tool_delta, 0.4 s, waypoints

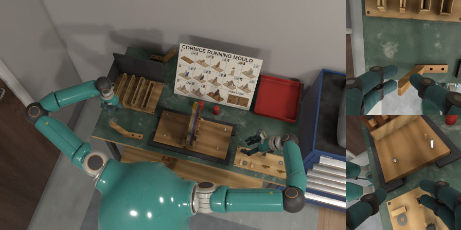R 298 1605 609, -66 72 20, 54 28 80, 44, tips 0 -31 146, 12 30 147, -12 30 147. L -344 1542 787, 0 100 0, 97 0 -26, 16, tips 0 17 146, 12 -16 147, -12 -16 147. Base. Camera 1718, -3 90 44, 100 3 0

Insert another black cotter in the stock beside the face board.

R439536477501498501501t500500499m500500501 L500500500500500500499t500499500i500500500m500501499 B500500500
